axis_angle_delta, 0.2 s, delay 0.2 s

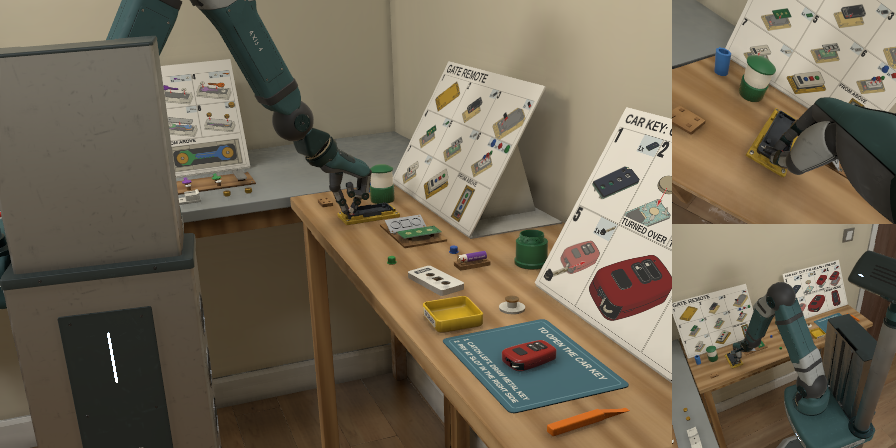R 265 -429 31, 22 3 -98, 11 -99 0, 0, tips 14 37 124, 16 55 125, 6 44 67. Base. Camera -1242 -205 514, 94 -12 -32, -15 -99 -7

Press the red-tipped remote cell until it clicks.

position: -0.1 -0.1 -0.1; rotation: 0.94 0.20 -0.28 10.0; gripper: 0.0; thumb: 0.5 2.1 -0.8; index: 0.4 -2.0 -0.9; middle: 0.0 0.0 -0.3
base: 0.0 0.0 0.0
